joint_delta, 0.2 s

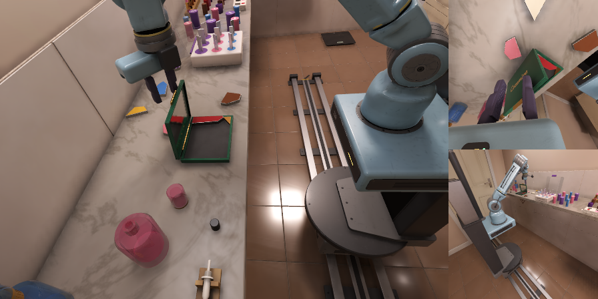R joints 17 45 63 79 -68 94 -118, 602 160 1001, 1 1 -100, -71 -70 -1, 29. Torso joints 436. Base. Camera 431 563 1261, 14 -66 -74, -99 -8 -12

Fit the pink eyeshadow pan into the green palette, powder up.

R534483534571511468549500 B500500500
